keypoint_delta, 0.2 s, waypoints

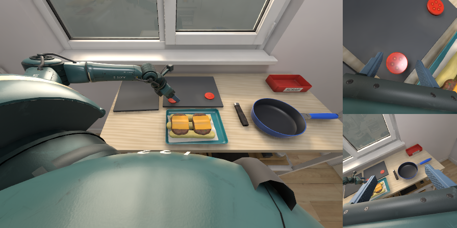R 402 -17 -2, 21 46 86, 96 5 -27, 110. L 11 460 484, 49 83 27, 51 -2 -86, 75. Base. Head 31 52. Camera 1368, 0 79 61, 100 0 0

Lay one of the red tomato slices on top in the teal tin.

R500500500 L500505500499500499500500500 B500500500
